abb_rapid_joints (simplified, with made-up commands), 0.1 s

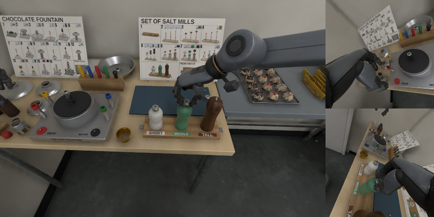R joints 119 76 -127 114 -37 31 133, 481 -78 1027, -1 0 -100, 37 93 0, 16, tips 17 30 124, 25 62 125, 6 63 124, -14 43 56. L joints 55 134 -57 117 -81 53 -142, 444 444 1105, 0 1 -100, -89 -46 0, 56, tips 17 -10 124, 27 -83 125, 6 -83 124, -13 -40 66. Torso joints 642. Base. Head 0 49. Camera 129 0 1394, 66 0 -75, 0 -100 0
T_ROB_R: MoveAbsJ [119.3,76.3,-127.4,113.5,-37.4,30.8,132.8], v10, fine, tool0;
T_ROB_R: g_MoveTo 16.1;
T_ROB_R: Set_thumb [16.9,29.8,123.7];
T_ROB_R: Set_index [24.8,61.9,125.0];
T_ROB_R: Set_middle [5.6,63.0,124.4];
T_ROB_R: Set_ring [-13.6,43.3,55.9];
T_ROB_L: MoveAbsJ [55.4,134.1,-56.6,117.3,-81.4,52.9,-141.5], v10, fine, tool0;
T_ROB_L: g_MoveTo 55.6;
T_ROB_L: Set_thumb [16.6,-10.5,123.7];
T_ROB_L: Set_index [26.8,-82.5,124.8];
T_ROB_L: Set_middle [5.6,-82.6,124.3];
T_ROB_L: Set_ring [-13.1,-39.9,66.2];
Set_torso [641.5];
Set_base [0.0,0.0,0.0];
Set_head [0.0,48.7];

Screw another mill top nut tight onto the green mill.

T_ROB_R: MoveAbsJ [120.0,75.8,-127.3,113.3,-37.3,31.0,133.5], v30, fine, tool0;
T_ROB_R: g_MoveTo 1.4;
T_ROB_R: Set_thumb [19.7,47.1,118.6];
T_ROB_R: Set_index [23.9,52.3,122.1];
T_ROB_R: Set_middle [5.6,56.0,121.7];
T_ROB_R: Set_ring [-13.4,42.5,56.2];
T_ROB_L: MoveAbsJ [55.5,134.4,-56.7,117.5,-81.3,52.7,-141.6], v20, fine, tool0;
T_ROB_L: g_MoveTo 55.8;
T_ROB_L: Set_thumb [16.6,-10.1,123.7];
T_ROB_L: Set_index [27.2,-82.0,124.7];
T_ROB_L: Set_middle [5.6,-83.3,124.4];
T_ROB_L: Set_ring [-13.3,-40.3,65.7];
Set_base [0.0,0.1,0.0];
